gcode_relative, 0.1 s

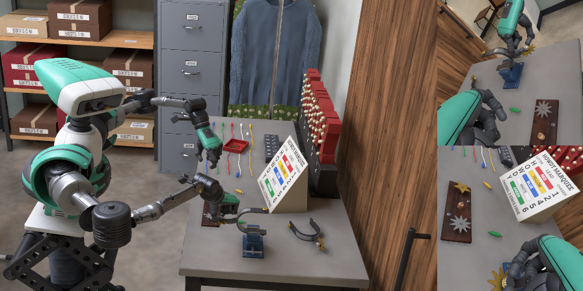R 515 -116 110, 4 4 -100, 59 81 6, 4, tips 17 33 106, 19 59 108, 7 45 63, -10 42 56, -22 42 51. L 461 136 177, -1 0 -100, -58 82 1, 34, tips 15 -13 109, 15 -81 110, 6 -43 74, -10 -40 66, -21 -39 60. Base. Camera 438 -1522 1033, 4 91 -42, 100 -2 5

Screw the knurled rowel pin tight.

T1 G91 G1 X-0.8 Y0.1 Z-1.0 A0.1 B-0.1 C-9.2 S0.0
T2 G91 G1 X0.0 Y0.0 Z0.0 A0.0 B0.0 C0.0 S34.6
